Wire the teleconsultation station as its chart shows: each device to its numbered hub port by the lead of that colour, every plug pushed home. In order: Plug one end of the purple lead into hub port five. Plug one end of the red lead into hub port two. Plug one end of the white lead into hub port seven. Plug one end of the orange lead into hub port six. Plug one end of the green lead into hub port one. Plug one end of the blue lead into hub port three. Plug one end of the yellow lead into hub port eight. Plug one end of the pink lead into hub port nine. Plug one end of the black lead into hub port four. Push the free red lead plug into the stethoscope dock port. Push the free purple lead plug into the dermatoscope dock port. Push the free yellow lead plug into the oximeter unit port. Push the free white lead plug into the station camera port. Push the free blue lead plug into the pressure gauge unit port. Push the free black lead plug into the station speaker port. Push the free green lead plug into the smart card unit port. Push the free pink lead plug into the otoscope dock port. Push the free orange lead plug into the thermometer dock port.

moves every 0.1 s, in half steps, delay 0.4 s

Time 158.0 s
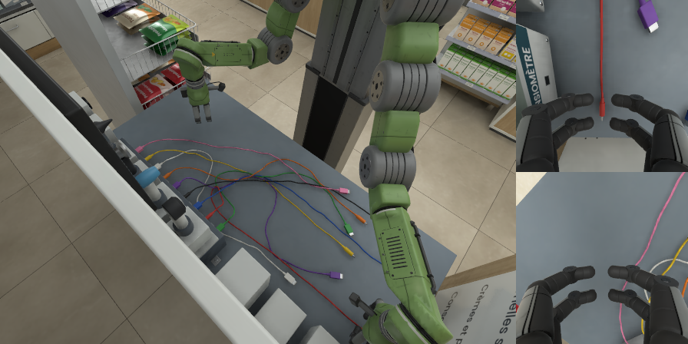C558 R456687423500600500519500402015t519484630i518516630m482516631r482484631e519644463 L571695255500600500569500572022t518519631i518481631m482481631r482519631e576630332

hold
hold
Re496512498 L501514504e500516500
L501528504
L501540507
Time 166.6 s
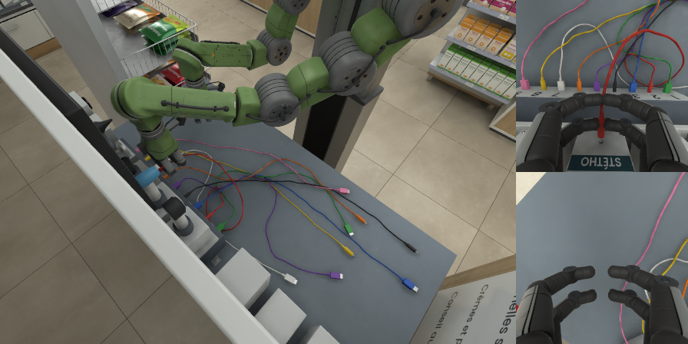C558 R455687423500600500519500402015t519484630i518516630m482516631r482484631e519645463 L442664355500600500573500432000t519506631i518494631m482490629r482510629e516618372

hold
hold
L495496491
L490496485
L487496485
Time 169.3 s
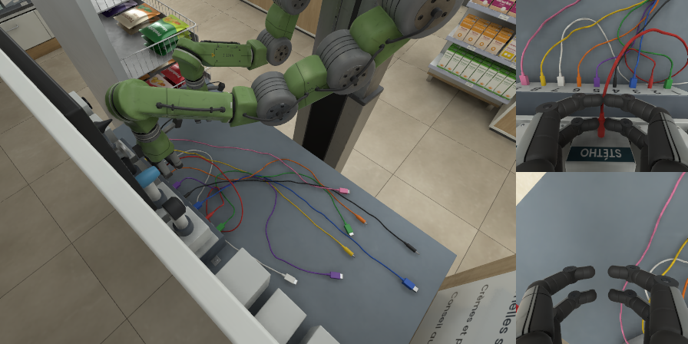C558 R455687423500600500519500402015t519484630i518516630m482516631r482484631e519645463 L440664353500600500573500432002t519510629i518492629m482489630r482511630e514616370

Lt500499500
L506494501
L505484503
L507472505
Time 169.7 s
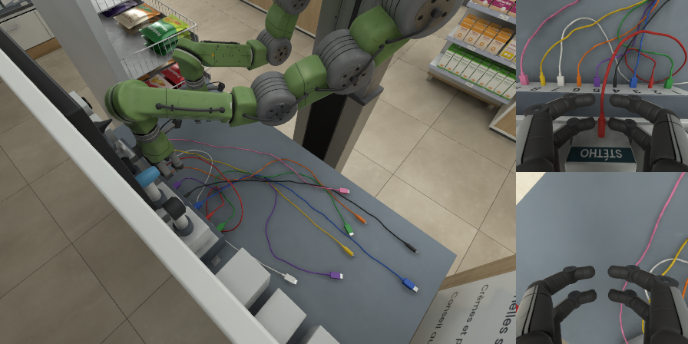C558 R455687423500600500519500402015t519484630i518516630m482516631r482484631e519645463 L440664353500600500573500432016t519516630i518484630m482484630r482516630e514616370

L509458508
L524458507500496500500t500505500i500495500m500495500r500505500
L551476499500482500500t500507500i500494500m500493500r500507500
L575494490500468500500
Re499502498 L583500481500462500500m500497500r500503500e563522498
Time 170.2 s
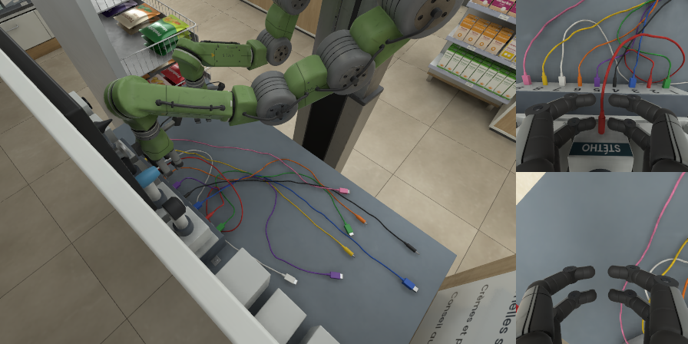C558 R455687423500600500519500402015t519484630i518516630m482516631r482484631e519645463 L441661353500600500573500432015t518515630i518484630m482485631r482515630e514615370

L581502470502462499500
L577504458500462497500
L572504452500462497500
L569502449500462497500
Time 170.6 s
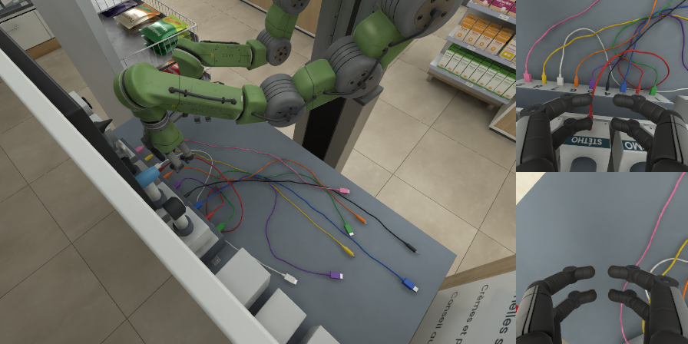C558 R455687423500600500519500402015t519484630i518516630m482516631r482484631e519645463 L449656354499600500581501441026t518522630i518479630m482479631r482521630e521619371

L570504450500460497500
L572504449500460497500
L572502449500462497500
L570502450499462498500
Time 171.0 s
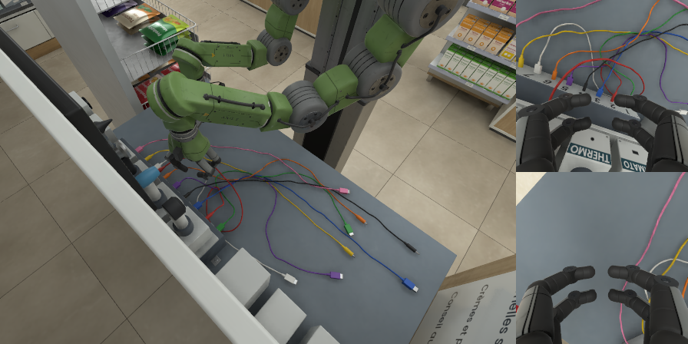C558 R455687423500600500519500402015t519484630i518516630m482516631r482484631e518645463 L465656346499600500594501465028t518522630i518478630m482478631r482522631e533622370

L572502452500462500500
L570504453500462500500
L568510454500462497500
L566520454500462497500
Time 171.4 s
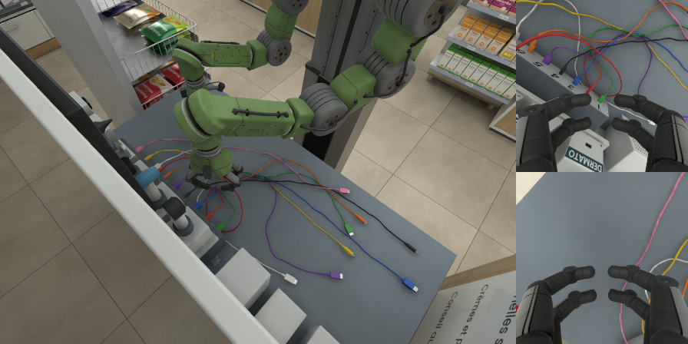C558 R455687423500600500519500402015t519484630i518516630m482516631r482484631e518645463 L480657335500600500600500493028t518522630i518478630m482478631r482522631e544622368

L564530455499462498500
L564538458499462498500
L564540461499462498500
L564540461499462498500
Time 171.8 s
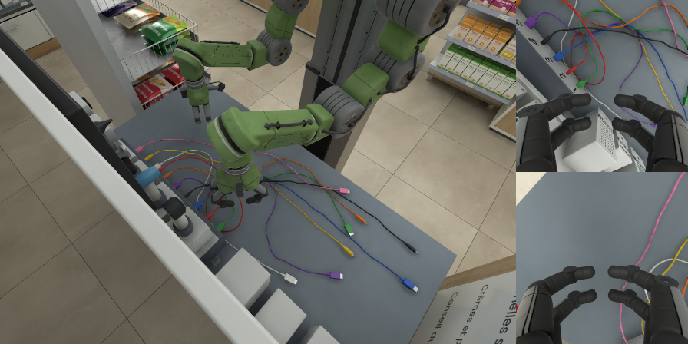C558 R455687423500600500519500402015t519484630i518516630m482516631r482484631e518645463 L494658325499600500598500521028t518522630i518478630m482478631r482522631e553623367

L561540461500462500500
L562540459500462500500
L564540461499462498500
L562540462499462498500
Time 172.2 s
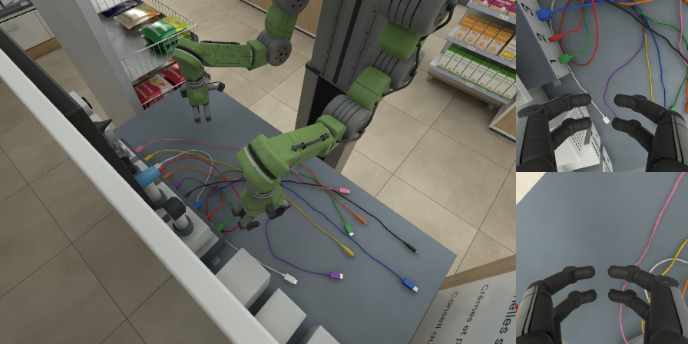C558 R455687423500600500519500402015t519484630i518516630m482516631r482484631e518645463 L508665316500600500588500547028t518522630i518478630m482478631r482522631e559630366

L562540462499462498500
L565538462497464500500
L565538462497464500500
L564538461500462500500
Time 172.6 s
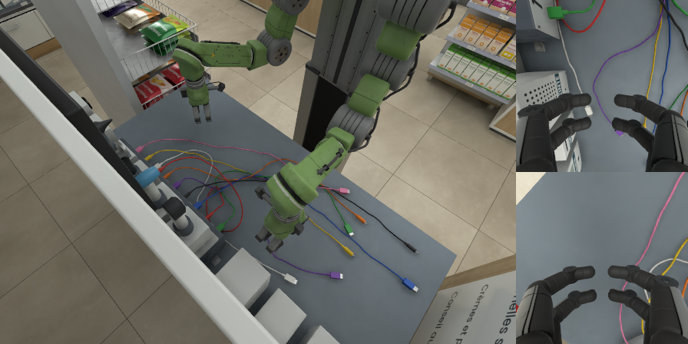C558 R455687423500600500519500402015t519484630i518516630m482516631r482484631e518645463 L521674307500600501571500570028t518522630i518478630m482478631r482522631e564637365

L562538462500462500500
L560540463497462500500
L557538466497466500500
L548532473499472498500
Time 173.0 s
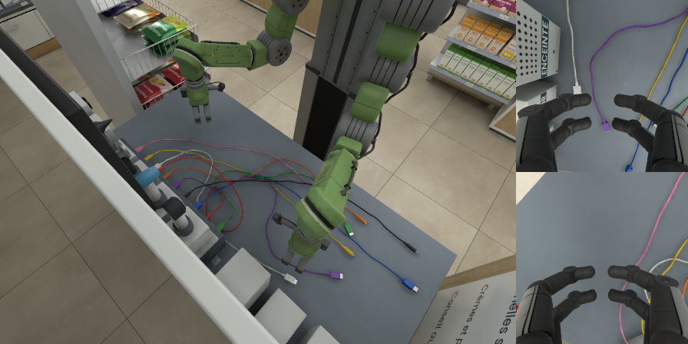C558 R455687423500600500519500402015t519484630i518516630m482516631r482484631e518645463 L534683299500600500550500587028t518522630i518478630m482478631r482522631e568642365

L534522482499480498500
L516510492499490498500
hold
L500498503498500501500
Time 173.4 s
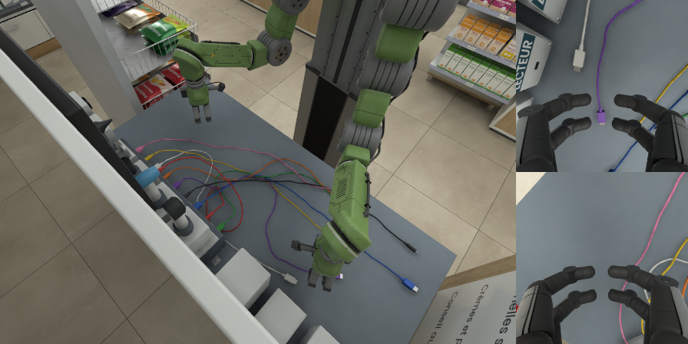C558 R455687423500600500519500402015t519484630i518516630m482516631r482484631e518645463 L547692291500600500524500597028t518522630i518478630m482478631r482522631e571643362

hold
L500498503500500500500
L501498502
hold
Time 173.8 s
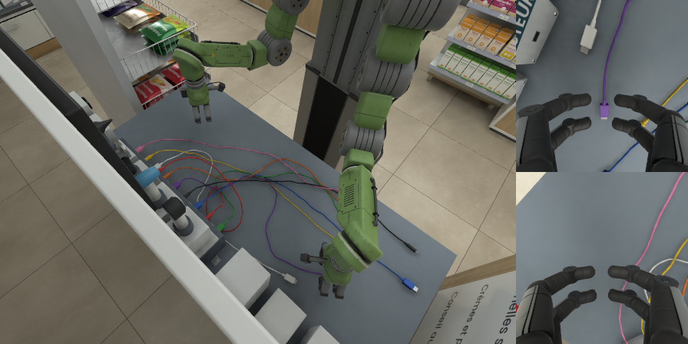C558 R455687423500600500519500402015t519484630i518516630m482516631r482484631e518645463 L551695288500600500515500599028t518522630i518478630m482478631r482522631e572644361

hold
hold
hold
L498498504
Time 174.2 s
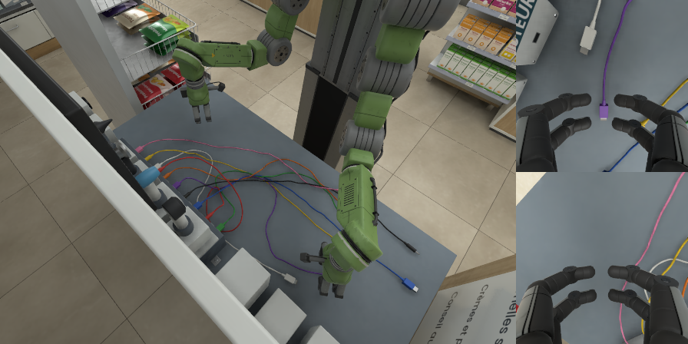C558 R455687423500600500519500402015t519484630i518516630m482516631r482484631e518645463 L551695288500600500515500599028t518522630i518478630m482478631r482522631e572644361

L497498505
hold
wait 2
L505514503
L509530505500498500500
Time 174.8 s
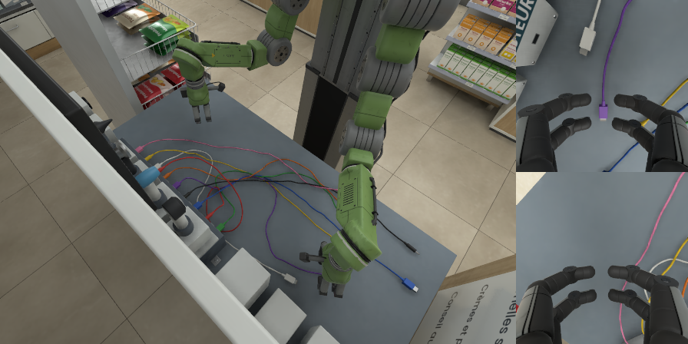C558 R455687423500600500519500402015t519484630i518516630m482516631r482484631e518645463 L551695288500600500515500599028t518522630i518478630m482478631r482522631e572644361

L508540504
L505544503498498501500t500495500i500503500m500503500r500497500
L503538503t500493500i500505500m500505500r500495500
L500528503m500505500r500495500
L500514503i500505500m500505500r500495500
